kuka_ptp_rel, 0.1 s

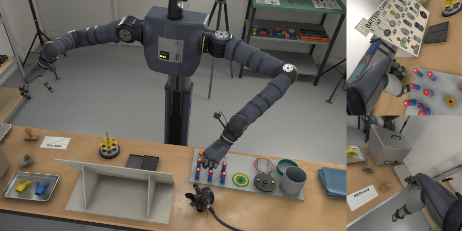R joints -7 71 22 114 44 -93 60, 440 -540 234, 0 0 -100, 65 -76 0, 96, tips 15 -12 123, 21 106 124, 4 106 125, -13 107 122, -28 104 102. L joints 81 69 -101 103 88 -35 -8, 527 291 114, 0 -1 -100, -77 64 -1, 16, tips 15 -25 125, 15 -68 125, 6 -43 74, -10 -40 66, -21 -39 59. Torso joints 829. Base. Camera 1375 335 1112, -73 -18 -66, -26 96 3

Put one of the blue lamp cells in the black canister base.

L: PTP_REL {A1 1.43, A2 0.05, A3 -1.86, A4 -0.16, A5 0.82, A6 0.60, A7 -0.55}
